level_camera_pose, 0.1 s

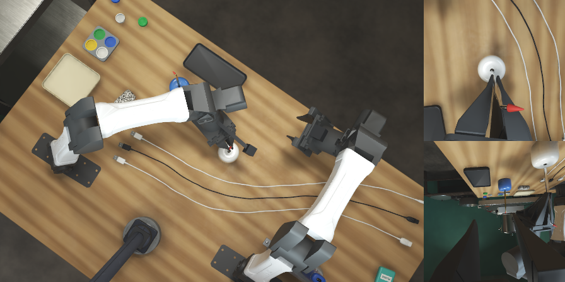R 217 1110 170, -71 54 45, -47 10 -87, 50. L 53 1157 128, 21 94 -26, -78 0 -63, 5. Camera 1281, 1 99 12, 100 -1 0
R554777293429554545453510413050 L513789282521594474422500437005

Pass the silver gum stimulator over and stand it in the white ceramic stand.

R554777292429554545453510413050 L513790282521594474422500437000
